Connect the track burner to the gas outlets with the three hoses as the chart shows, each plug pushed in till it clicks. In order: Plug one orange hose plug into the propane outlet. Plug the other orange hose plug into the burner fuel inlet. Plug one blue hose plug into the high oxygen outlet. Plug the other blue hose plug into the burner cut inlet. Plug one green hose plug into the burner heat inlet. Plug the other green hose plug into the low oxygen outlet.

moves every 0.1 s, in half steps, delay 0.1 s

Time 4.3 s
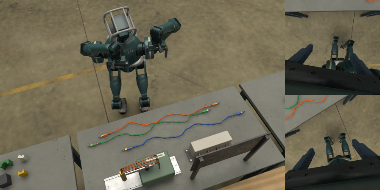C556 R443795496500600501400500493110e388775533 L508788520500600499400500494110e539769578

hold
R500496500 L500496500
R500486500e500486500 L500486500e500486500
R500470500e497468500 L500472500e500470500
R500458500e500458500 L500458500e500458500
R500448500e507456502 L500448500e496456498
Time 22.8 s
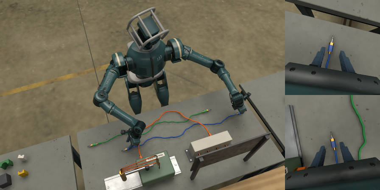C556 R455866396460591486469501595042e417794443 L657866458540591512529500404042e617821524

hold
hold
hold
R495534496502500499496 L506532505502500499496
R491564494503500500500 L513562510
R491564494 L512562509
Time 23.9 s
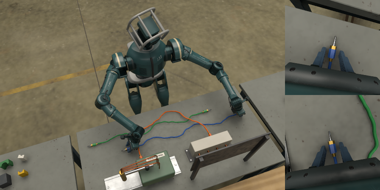C556 R453881395460591488469499595038e419801442 L659881459540591513529501404038e615826524

hold
hold
R500500500500500500462 L500500500500500500462
hold
hold
hold
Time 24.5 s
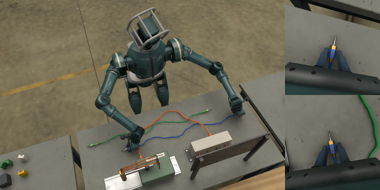C556 R453882395460591487469500595024e419801442 L659881459540591513529500404023e615826524

hold
hold
R500496500 L500496500
R504474499500494500500 L492474496500506500500
R510448500500486500500 L483448490500514500500
R516422498500478500500 L475424487500522500500
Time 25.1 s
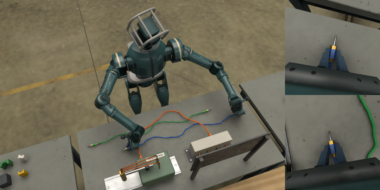C556 R454878395460591486466500594019e419800442 L658877458541590512526500404019e616825525

R520412500500472500500 L465412484498526501500
R529424498500468500500 L449418476498530501500
R536446501500466500500 L433436468500532500500
R544470502500464500500 L417466460500534500500e496500488
R548484501500464500500 L406488459500536500500e491512482
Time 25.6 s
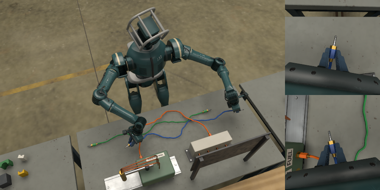C556 R461860395465590475442500581019e416791444 L645858452543590500500499400019e618819527

R550492503502464499500 L401500459501536502500
R550496503500466497500 L402500457501536502500
R551498504499466498500 L401500455501536502500
R551500504500464500500 L399500456498536501500
R551500504500464500500 L399500456498534501500
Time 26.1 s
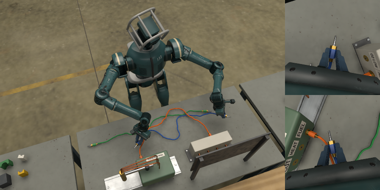C556 R474859396475590465418500558019e420789443 L618857440540591486467500406019e615822521

R551500504502466499500 L400502458500534500500
R551500504502466499500 L399502456501536502500
R550500503500464497500 L399500456500536503500
R549498505499464498500 L399498456498536501500
R549500505500466500500 L400500458500536500500e462508453
